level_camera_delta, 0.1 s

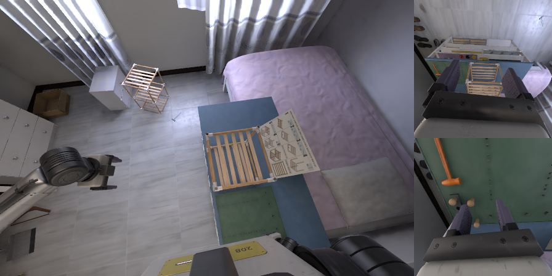R 338 909 -253, -14 99 -8, -21 5 98, 50. L -348 521 62, 5 100 1, -3 -1 100, 84. Base. Camera 1064, 0 93 36, 100 0 0

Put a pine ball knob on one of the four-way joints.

R531534464506503490500 L500500500
